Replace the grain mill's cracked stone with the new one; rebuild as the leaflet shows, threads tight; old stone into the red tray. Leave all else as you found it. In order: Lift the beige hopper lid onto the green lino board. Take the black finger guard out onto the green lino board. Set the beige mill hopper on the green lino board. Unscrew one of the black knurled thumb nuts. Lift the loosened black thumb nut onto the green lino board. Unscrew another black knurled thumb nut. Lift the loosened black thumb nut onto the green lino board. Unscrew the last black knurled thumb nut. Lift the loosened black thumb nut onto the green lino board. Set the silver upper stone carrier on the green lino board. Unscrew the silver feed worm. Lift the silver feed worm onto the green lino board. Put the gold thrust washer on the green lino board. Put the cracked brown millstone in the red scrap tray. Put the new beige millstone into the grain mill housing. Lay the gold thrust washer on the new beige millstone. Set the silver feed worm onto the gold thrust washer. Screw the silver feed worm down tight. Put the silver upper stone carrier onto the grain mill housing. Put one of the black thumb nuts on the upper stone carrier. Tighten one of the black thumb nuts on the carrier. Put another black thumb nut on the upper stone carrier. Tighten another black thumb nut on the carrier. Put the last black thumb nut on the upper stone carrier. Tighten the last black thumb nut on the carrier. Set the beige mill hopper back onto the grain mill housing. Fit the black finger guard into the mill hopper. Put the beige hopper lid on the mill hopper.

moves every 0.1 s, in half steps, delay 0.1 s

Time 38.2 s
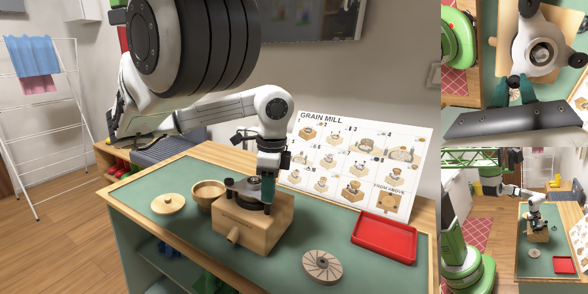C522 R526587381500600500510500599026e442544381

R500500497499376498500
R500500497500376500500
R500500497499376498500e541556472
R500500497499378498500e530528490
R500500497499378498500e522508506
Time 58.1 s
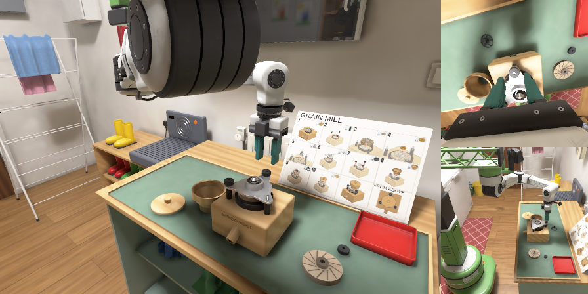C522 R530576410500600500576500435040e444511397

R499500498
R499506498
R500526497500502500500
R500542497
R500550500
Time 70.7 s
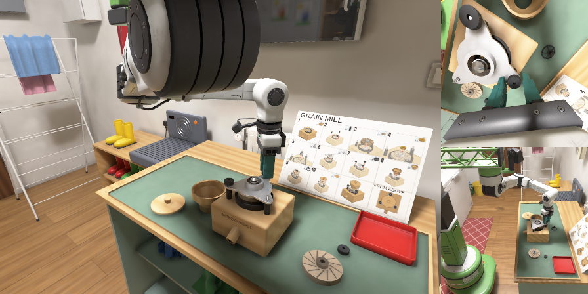C522 R531587411500600500519500598035e446513397

R499498498500622500500
R499500498500622500500
R499500498500620500500e531516512
R499500498502618499500
R498500497500616500500
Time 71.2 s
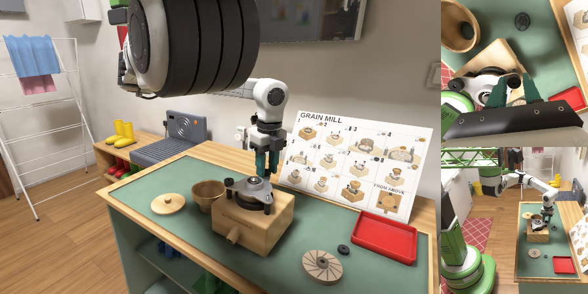C522 R530587411500600500596500527035e446510398

R499498498500616500500
R499500498500606500500e532512513
R499500498500590500483
R499500498500560500500e529528508
R500498497500526500500
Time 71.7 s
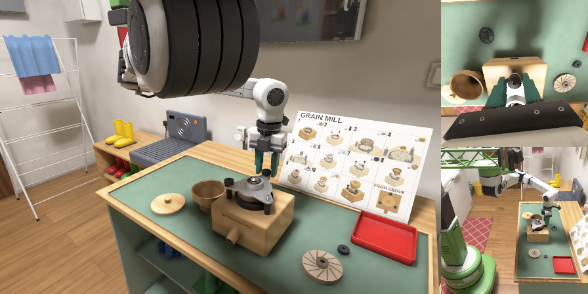C522 R530587411500600500580500439035e446509399

R499500496
R499500498502500499500
hold
hold
R499500498500480500500
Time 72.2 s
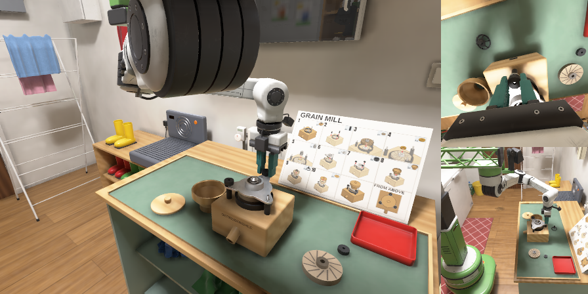C522 R530587411500600501576500435026e446509398

R499500498500452500500
R499500498499420498490
R499500498499394498500e528540504
R500500497499382498500
R500500497502378499500
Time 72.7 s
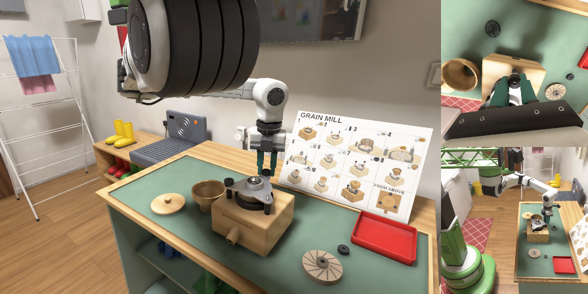C522 R530587411500600500600500493025e445515397

R500500497502378499500e530542503
R500500497500378497500
R500500497500378497500
R500500497500378497500e532546499
R500500497500378497500
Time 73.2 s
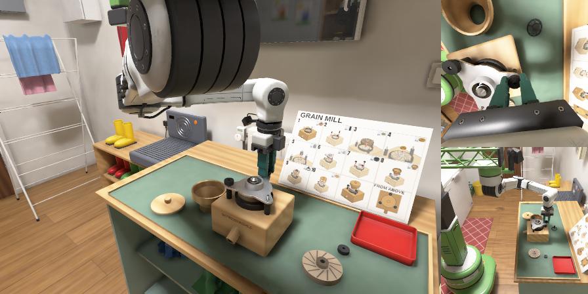C522 R530587411499600500551500586025e445524394

R500500497500378497500
R502500499502378499500e535548496
R502500499502378499500
R502500499502378499500
R502500499502378499500e537548492
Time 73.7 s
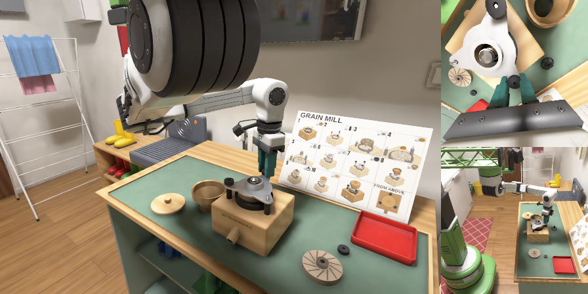C522 R530587410499600500445500584025e447535389

R500500500502378499500
R500500500502378499500
R500500500502378499500e543548490
R500500500502378499500
R500500500502378499500e546544488
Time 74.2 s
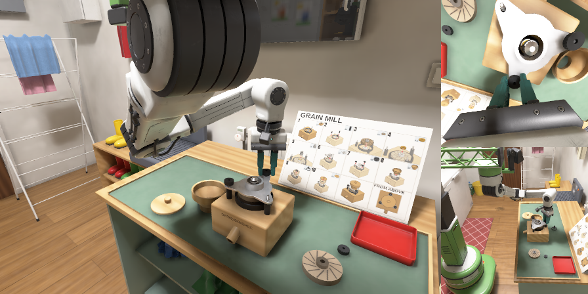C522 R530587410500600500401500488025e451548383

R500500500502378499500
R500500500502388499500e539524498
R499500498502406499510e520492517
R499500498502440499500e514480525
R499500498500474500500
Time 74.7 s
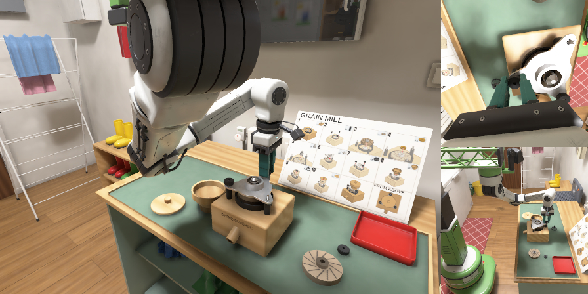C522 R530587410500600500453500411025e453552381

hold
hold
hold
hold
R499498498502520499500e510470530
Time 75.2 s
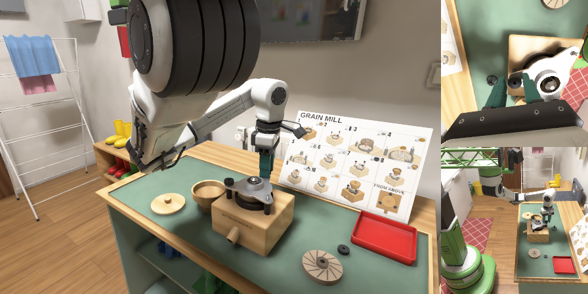C522 R530587411500600500459500409035e453552381

R499498498502548499500e496432551
R497500500501580502500e496420555
R499500498500604500500
R499500498500618500500e515452536
R498498497500622500500
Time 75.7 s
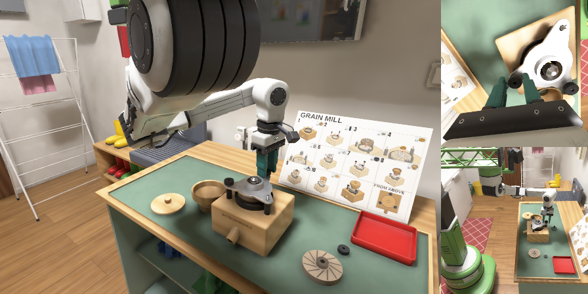C522 R531587411500600501413500452035e447536389

R498498497500622500500e520458533
R499500498498622501500
R499500498500622500500
R499500498500622500500e528468527
R498498497500618500500e528480521
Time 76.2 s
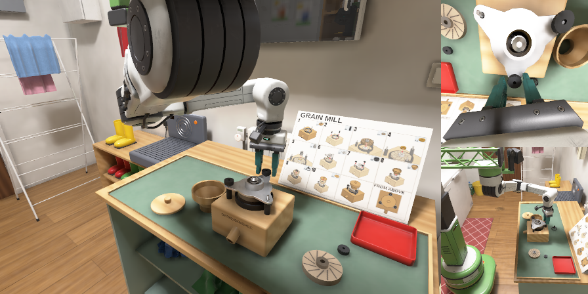C522 R531587411500600500418500557035e445524394

R499498498500614500500
R500500497500614500500
R499500498500618500500
R499500498500620500500
R498498497500620500500e532476523
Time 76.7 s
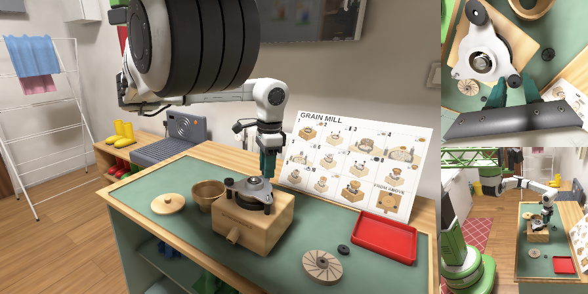C522 R531587411500600500511500599035e445518396

R498500497500622500500
R499500498500622500500
R499500498500622500500e534488519
R499498498502622499500
R499498498502620499500
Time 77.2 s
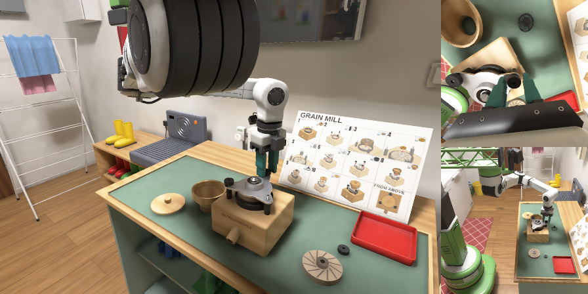C522 R530587411500600500594500535035e446510398

R499500498500618500500
R500500497500612500500e532512513
R499500498500596500500
R498500497500570500483
R498500497500536500500
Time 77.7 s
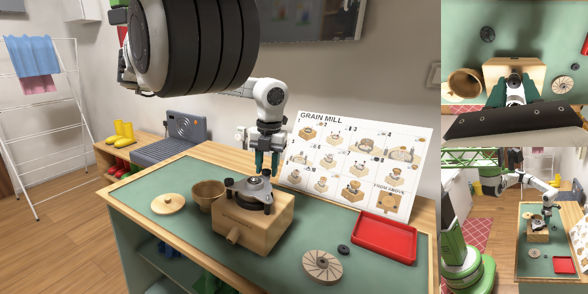C522 R530587411500600500582500442035e446507399

hold
hold
hold
hold
hold
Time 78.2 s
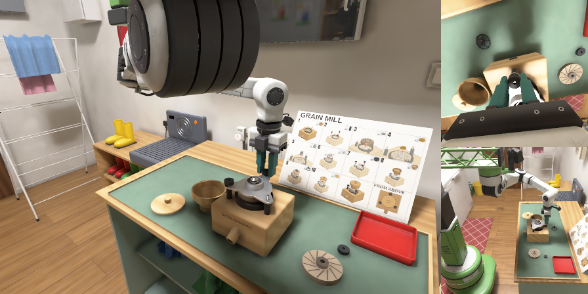C522 R530587411500600500576500435026e446507399

hold
hold
R499500498500500500490
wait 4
R499500498500470500500
R499500498500436500500
R499500498500406500500
R499500498500388500500
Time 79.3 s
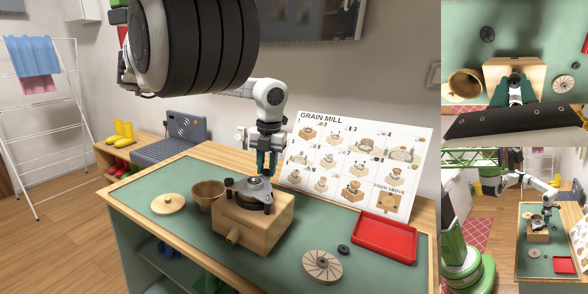C522 R530587411500600500595500470026e446510398

R499500498500380500500
R500500497500378500500
R500500497502378499500e528540504
R499500498502378499500
R499500498500378500500
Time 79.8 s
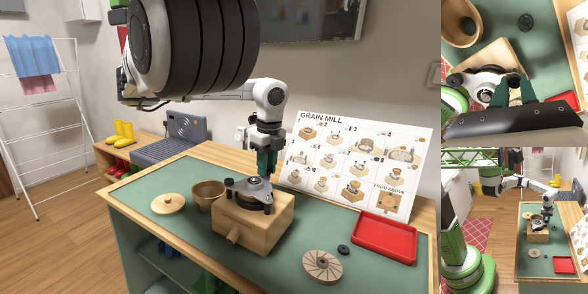C522 R530587411500600500570500571026e445519396

R499498498500378500500
R499498498502378499500e530542500
R499498498502378499500
R499498498502378499500
R499498498502378499500e535546496
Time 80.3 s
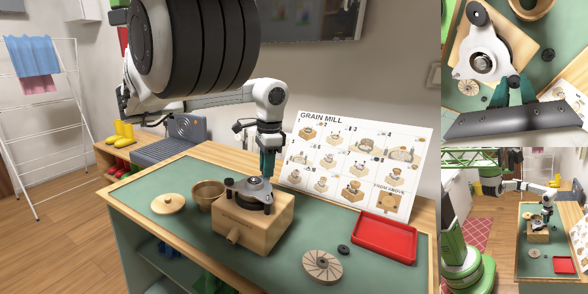C522 R530587411500600500467500594026e446529392

R499498498502378499500
R499498498502378499500
R499498498502378499500e538546494
R499498498500378500500
R499498498500378500500
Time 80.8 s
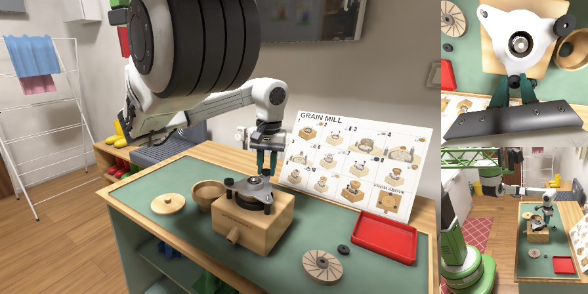C522 R530587411500600500401500512026e448541387

R499498498502378499500e543544490
R500498497500378500500
R500498497500380500500e544538492
R499498498500396500500e530510507
R499498498502420499500e515482524
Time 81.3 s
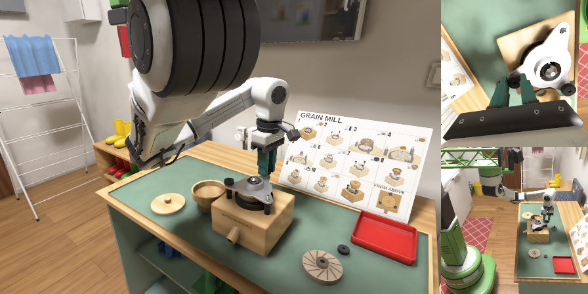C522 R530586411500600500441500419026e452550382

R499498498502454499500
Re520490517
hold
hold
hold
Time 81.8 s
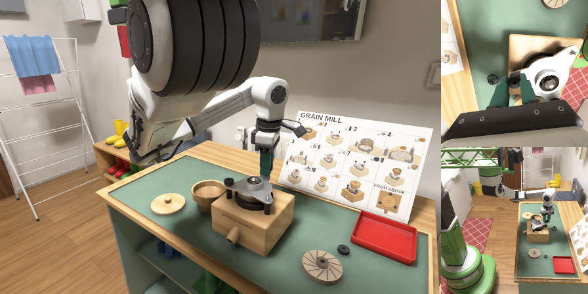C522 R530586411500600501459501409026e451548383

R500476497e520476530
R505456496500502500500e519450546
R525464494500514500500e533436558
R552492489499532498500e551434562
R572526486499564498500e574448559
